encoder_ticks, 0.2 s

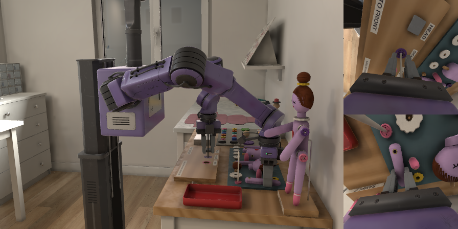R joints 114 28 41 88 -45 -67 64, 552 -192 21, 0 0 -100, 7 100 0, 22. L joints 105 28 67 126 -65 -82 44, 337 40 47, 0 -1 -100, 96 26 0, 24. Torso joints 678. Base. Camera 451 -1228 438, -20 96 -19, 98 20 -2
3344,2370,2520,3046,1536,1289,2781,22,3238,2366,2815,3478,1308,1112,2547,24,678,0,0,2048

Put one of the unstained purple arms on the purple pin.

3359,2373,2521,3052,1547,1278,2783,0,3251,2371,2821,3484,1326,1106,2547,24,678,0,0,2048
